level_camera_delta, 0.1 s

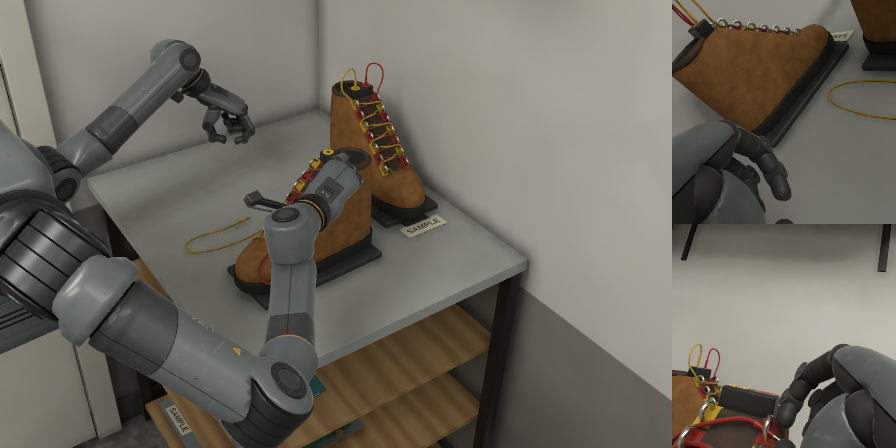R 5 757 1188, 13 59 80, 60 -69 41, 0, tips 17 34 108, 25 59 109, 6 44 75, -13 40 67. L -222 843 1481, 0 100 -1, -99 -1 -17, 5, tips 18 -31 107, 25 -62 109, 6 -44 74, -13 -40 67. Base. Camera 951, 0 58 81, 100 0 0

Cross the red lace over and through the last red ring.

R501501501502498502501t500500500i500500500m500501500r500500499 L500500500500500500501t500501500i500501500m500500499r500500500 B500500500
